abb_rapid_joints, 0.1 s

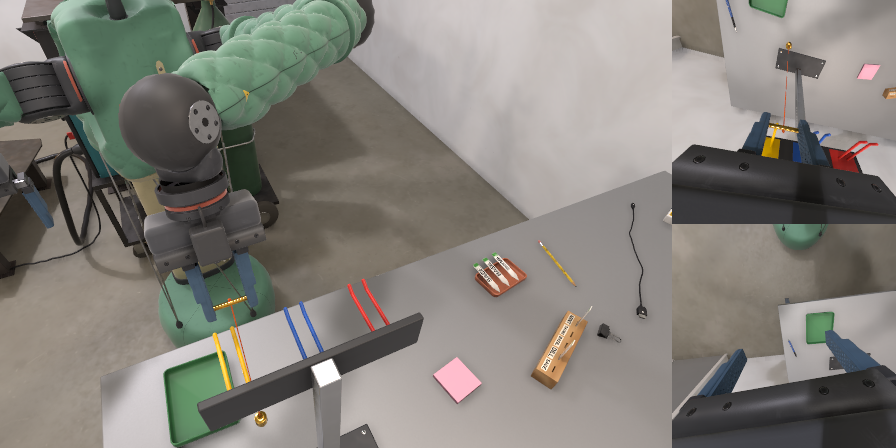R joints 124 61 -102 118 -67 98 -123, 629 -303 1302, 0 0 -100, 0 100 0, 110. L joints 115 14 -100 69 99 -82 48, 961 -49 1354, 34 -3 -94, 10 100 1, 38. Torso joints 723. Camera 1255 -79 1752, -61 36 -71, 50 86 0
T_ROB_R: MoveAbsJ [124.2,60.5,-102.1,118.2,-67.4,97.8,-122.6], vmax, fine, tool0;
T_ROB_R: g_MoveTo 110.0;
T_ROB_L: MoveAbsJ [115.5,14.2,-100.3,69.0,98.9,-81.9,48.2], vmax, fine, tool0;
T_ROB_L: g_MoveTo 38.1;
Set_torso [723.4];

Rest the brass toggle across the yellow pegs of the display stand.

T_ROB_L: MoveAbsJ [114.9,13.0,-100.0,67.1,98.8,-81.7,47.8], vmax, fine, tool0;
T_ROB_L: g_MoveTo 28.8;
